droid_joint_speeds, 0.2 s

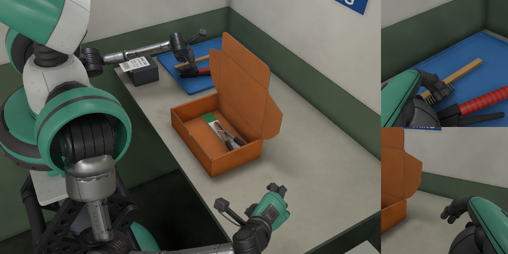R joints -10 19 44 110 87 -78 -27, 389 -377 141, 29 61 -74, 90 9 42, 66, tips 15 6 124, 24 87 126, 6 88 125, -10 40 66, -22 39 60. L joints 32 35 -26 87 3 -85 104, 591 372 66, 39 -8 -92, -20 -98 0, 51, tips 15 -14 124, 24 -79 126, 6 -80 125, -10 -40 66, -21 -39 59. Torso joints 329. Base. Camera -45 -823 957, 34 65 -68, 88 -47 -1

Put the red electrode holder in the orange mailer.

[0.00, 0.00, 0.00, 0.00, 0.00, 0.00, 0.00, 0.31, 0.000, 0.000, 0.000, 0.000, 0.000, 0.000, 0.000, 0.000, 0.000, 0.000, 0.000, 0.000, 0.000, 0.000, 0.000, -0.09, -0.06, -0.03, -0.16, -0.09, 0.20, 0.09, 0.47, 0.000, 0.000, 0.000, 0.000, 0.000, 0.000, 0.000, 0.000, 0.000, 0.000, 0.000, 0.000, 0.000, 0.000, 0.000, 0.000, 0.000, 0.000, 0.00]
